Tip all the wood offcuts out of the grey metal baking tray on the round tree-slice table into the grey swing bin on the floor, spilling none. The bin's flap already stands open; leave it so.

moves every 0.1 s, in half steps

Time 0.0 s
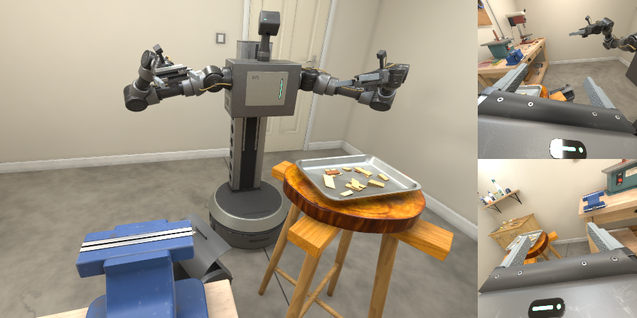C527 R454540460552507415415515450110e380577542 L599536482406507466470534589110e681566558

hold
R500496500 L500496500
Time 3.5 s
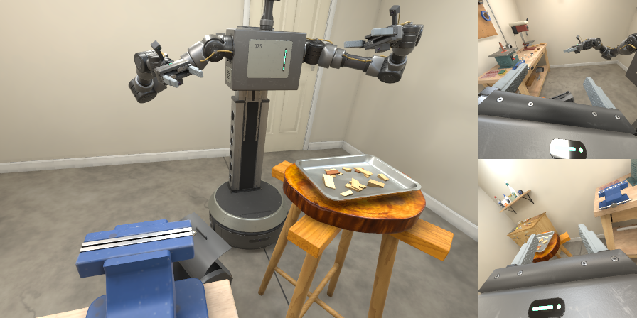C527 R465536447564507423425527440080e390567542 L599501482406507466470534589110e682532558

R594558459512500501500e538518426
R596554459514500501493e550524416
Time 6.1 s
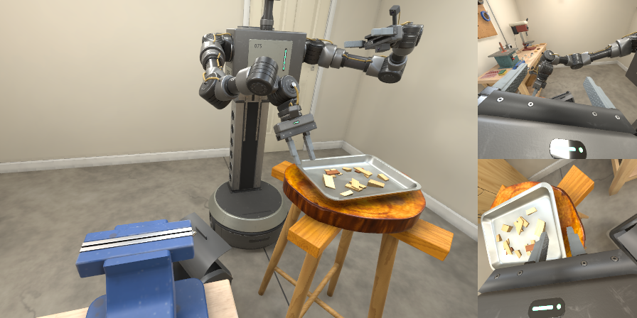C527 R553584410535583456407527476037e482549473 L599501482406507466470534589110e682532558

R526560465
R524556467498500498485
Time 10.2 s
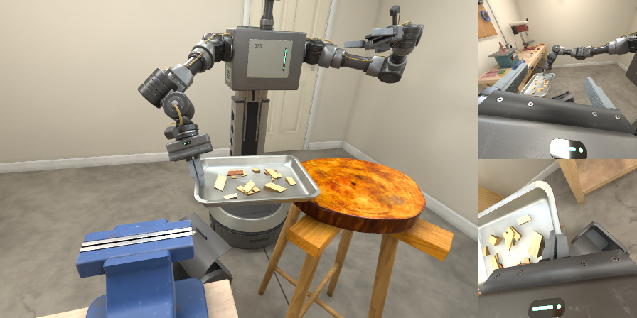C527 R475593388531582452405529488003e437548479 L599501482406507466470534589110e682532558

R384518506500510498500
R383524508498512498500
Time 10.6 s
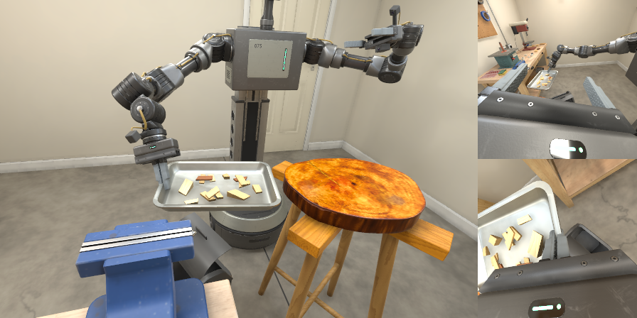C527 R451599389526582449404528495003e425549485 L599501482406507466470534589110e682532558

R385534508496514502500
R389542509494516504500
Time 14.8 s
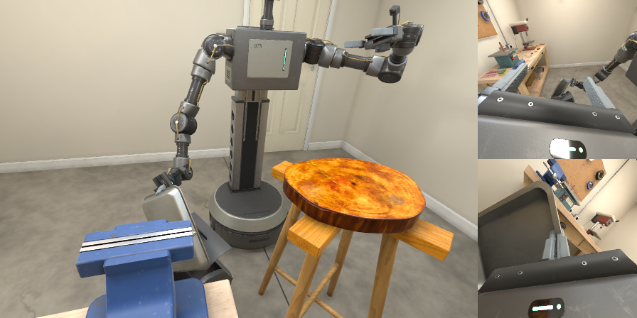C527 R434635432504471404445419522003e439603531 L599501482406507466470534589110e682532558

R504498504496500500500
hold
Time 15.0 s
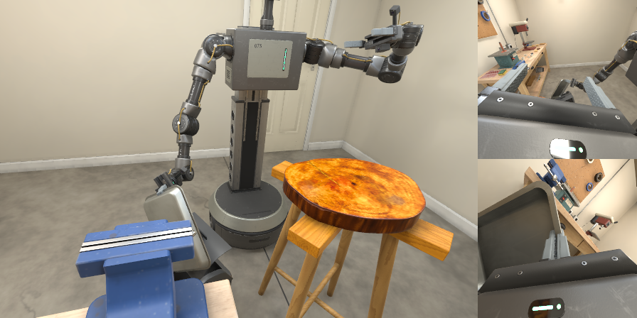C527 R435635432504470405446419523003e441604531 L599501482406507466470534589110e682532558

hold
R500494500496500500500
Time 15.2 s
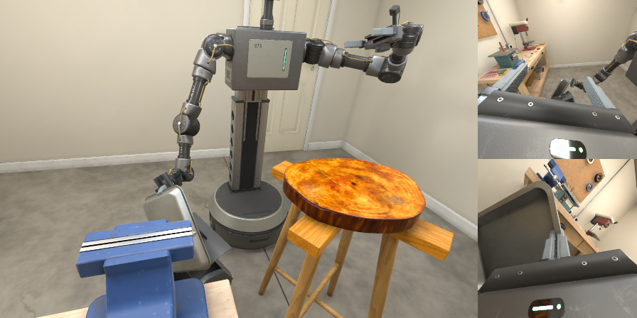C527 R435635432504470405446419523003e441604531 L599501482406507466470534589110e682532558

hold
R502496502
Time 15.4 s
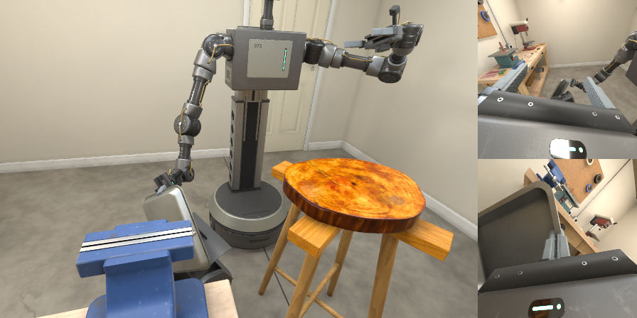C527 R435635432505469405446419523003e443604530 L599501482406507466470534589110e682532558

R500496502498500500500
hold
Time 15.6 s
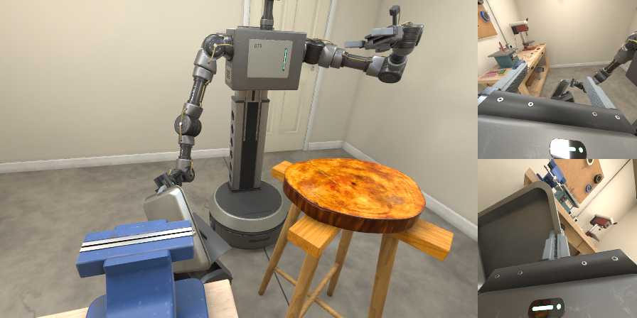C527 R435635432505469405446419523003e443604530 L599501482406507466470534589110e682532558

R496492492500500498500
R493492478502500496500
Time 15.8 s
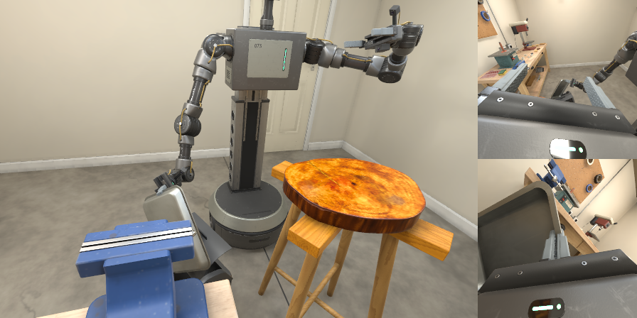C527 R434635432505470405446419523003e442604530 L599501482406507466470534589110e682532558

R486488455508500492500
R479482431515500487500
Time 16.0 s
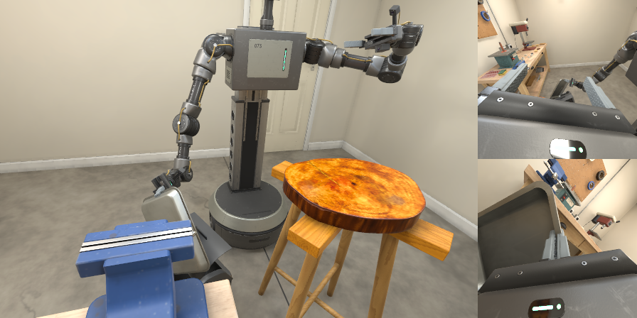C527 R433634427504473404444419521003e440602528 L599501482406507466470534589110e682532558

R474476411521500485500
R475474401525498481500
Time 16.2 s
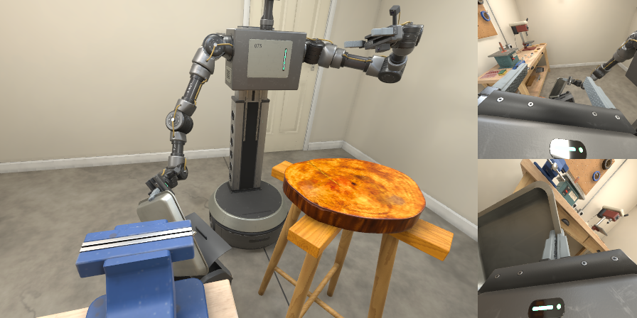C527 R431633421503478403441421516003e432598524 L599501482406507466470534589110e682532558

R479468399529500479500
R485462399531500480500
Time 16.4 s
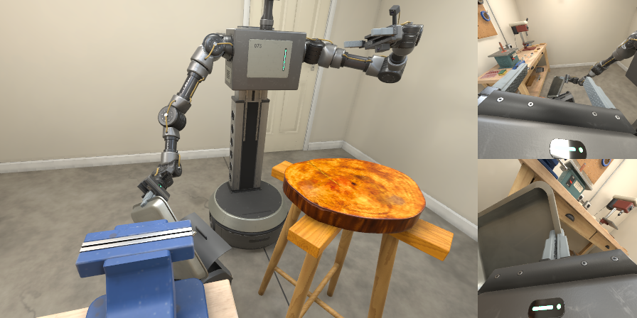C527 R428630408502490400435424506003e426591520 L599501482406507466470534589110e682532558

R493460408531500480500
R496456416531500478500
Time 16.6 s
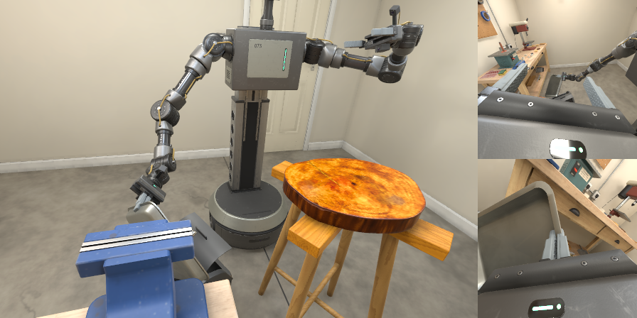C527 R427626398502502400430428497003e420584515 L599501482406507466470534589110e682532558

R504452424531500476500
R511448432531500476500
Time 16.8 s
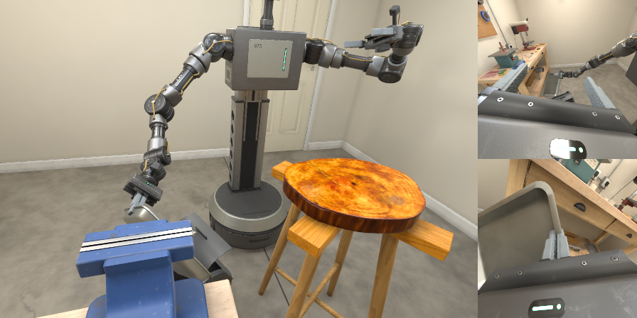C527 R427623392502511401426433491003e416578510 L599501482406507466470534589110e682532558

R519446443531502478500
R524442453531502478500
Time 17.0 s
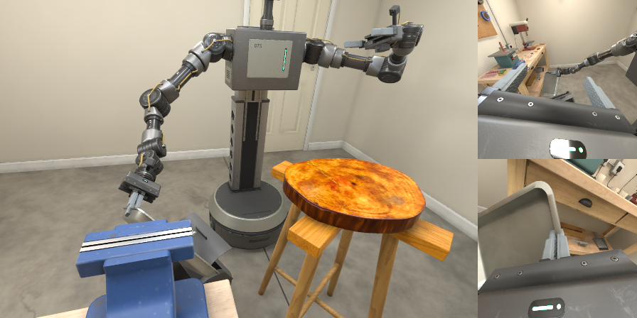C527 R429617384503525403420442482003e414571506 L599501482406507466470534589110e682532558

R532442464531502478500
R538438470531502476500
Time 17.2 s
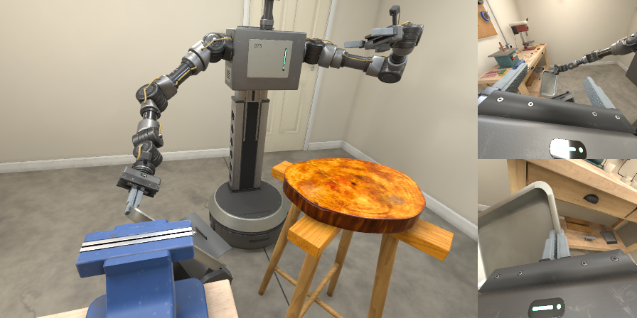C527 R432611380505536407416451476003e413565503 L599501482406507466470534589110e682532558

R543438478533502476500
R549436486533502476500
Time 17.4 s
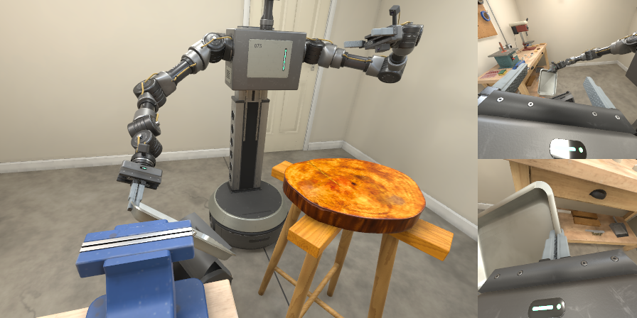C527 R435607378507544410413458473003e413560498 L599501482406507466470534589110e682532558

R554438495531504476500
R560438499531504476500
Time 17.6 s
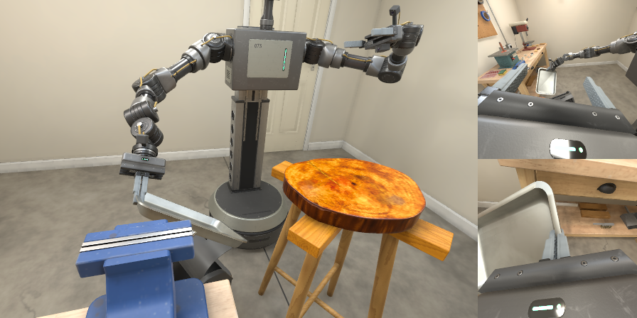C527 R441599376511555418410471469003e415555494 L599501482406507466470534589110e682532558

R566440505531504476500
R572442510533504476500
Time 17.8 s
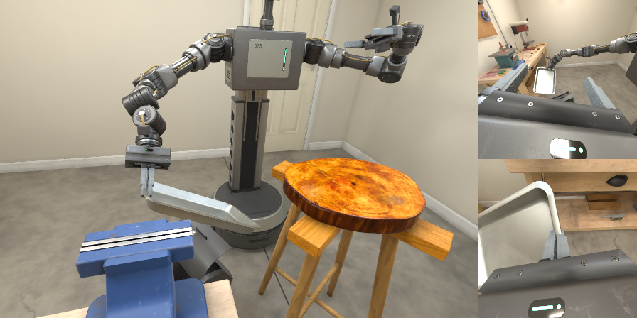C527 R446594377514561422408479467003e418550490 L599501482406507466470534589110e682532558

R583448514533504476500
R591454517531504476500
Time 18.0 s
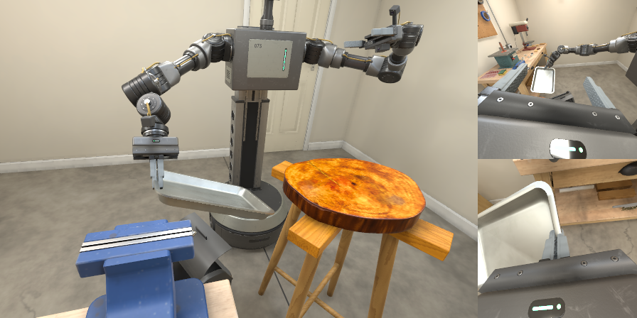C527 R453589378518569430406490467003e423546484 L599501482406507466470534589110e682532558

R601462519531504476500
R609474521529504475500
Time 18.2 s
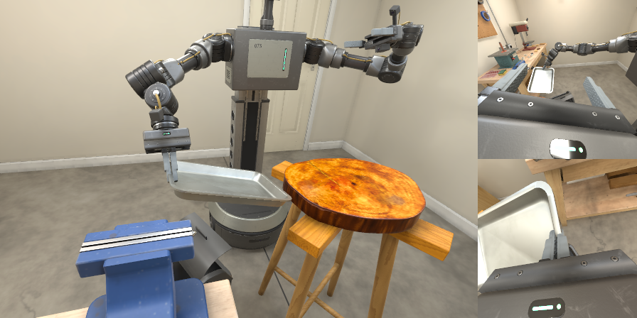C527 R465584380524576439405504468003e429542480 L599501482406507466470534589110e682532558

R617484522527504479500
R617498524523502481500
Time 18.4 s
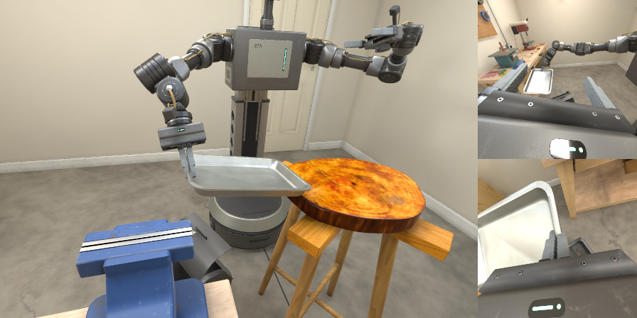C527 R476582382528579446405513470003e437539476 L599501482406507466470534589110e682532558

R617504524519502483500e577496472
R615510526515502487500e573506480
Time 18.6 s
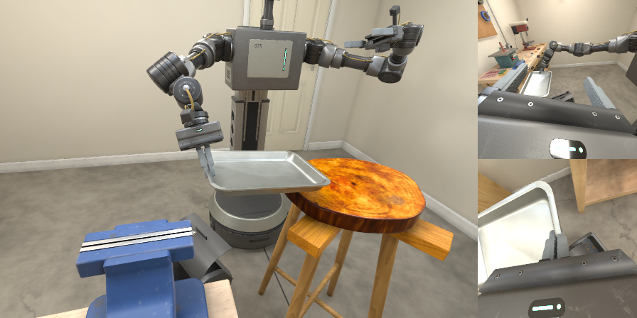C527 R485582384531581450406519472003e444539473 L599501482406507466470534589110e682531558

R615512526513500489500e569510485
R613512528508500490500
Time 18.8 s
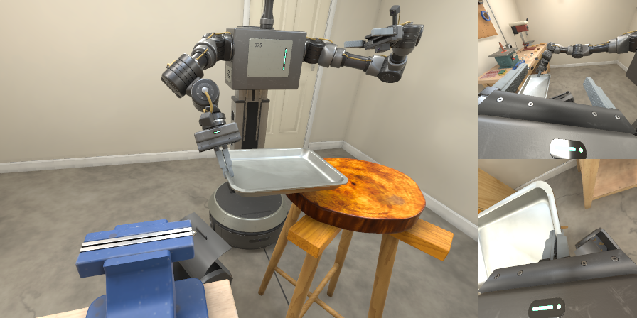C527 R500584387533582454406523474003e451540472 L599501482406507466470534589110e682531558

R613508528
R611508527502500494500
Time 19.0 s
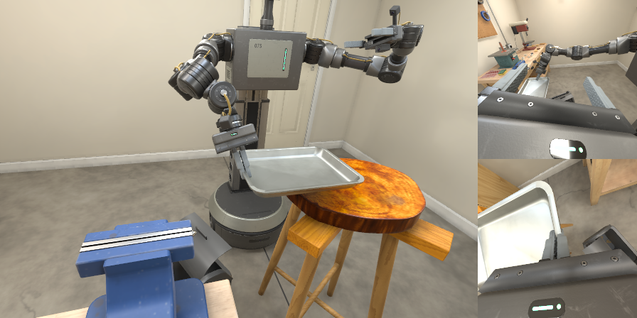C527 R512585389534583455407525475003e457542471 L599501482406507466470534589110e682531558

R611510529
R611512529
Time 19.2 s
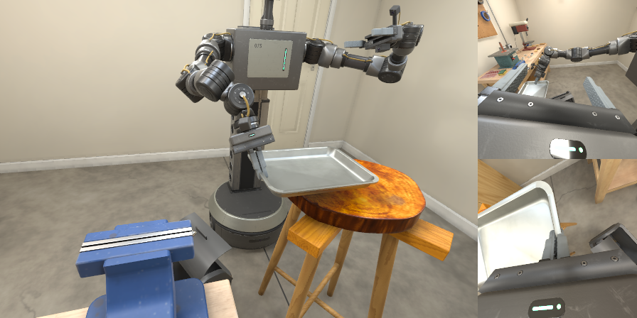C527 R523587392535583456407526475003e464543471 L599501482406507466470534589110e682531558

R611512531
R608514533
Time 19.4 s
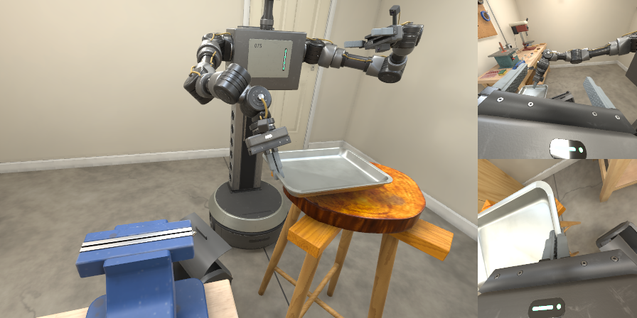C527 R534588395535583456407526475003e471544471 L599501482406507466470534589110e682531558

R606514533
R601518531
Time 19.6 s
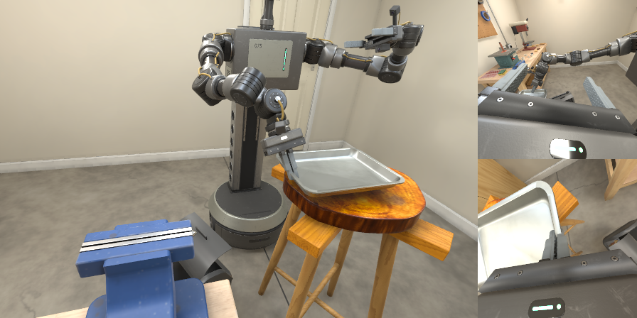C527 R545590398535583456407526475003e478545472 L599501482406507466470534589110e682531558

R585522526
R563530521
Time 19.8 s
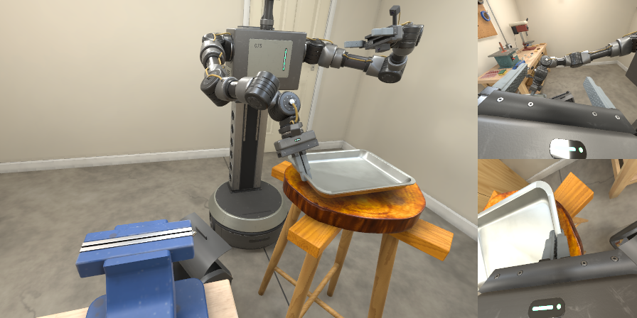C527 R554593401535583456407526475003e484546473 L599501482406507466470534589110e682531558

R537530514
R516524507
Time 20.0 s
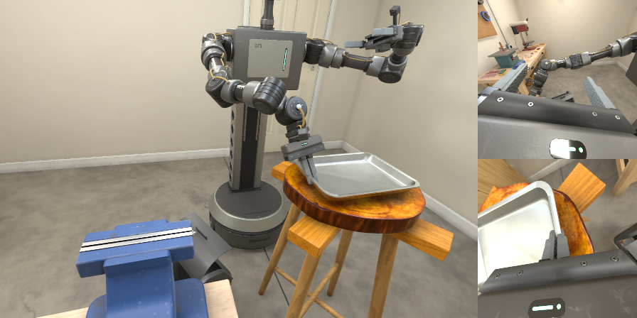C527 R559596402535583456407526475003e488547474 L599501482406507466470534589110e682531558

R502512502
hold
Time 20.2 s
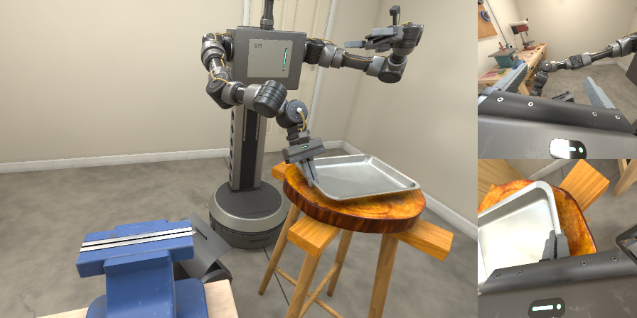C527 R559598402536582456407527475003e488548474 L599501482406507466470534589110e682531558

hold
hold
hold
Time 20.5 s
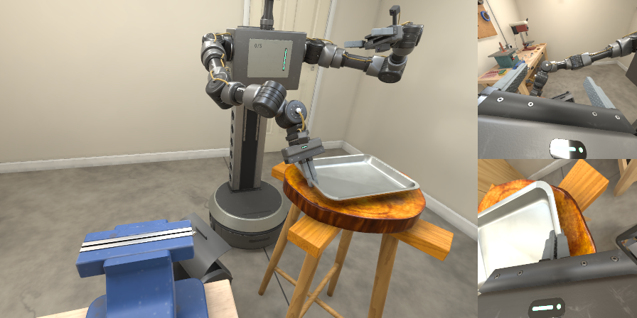C527 R559598402536582456407527475003e487548474 L599501482406507466470534589110e682531558

R500502500500502502523
hold
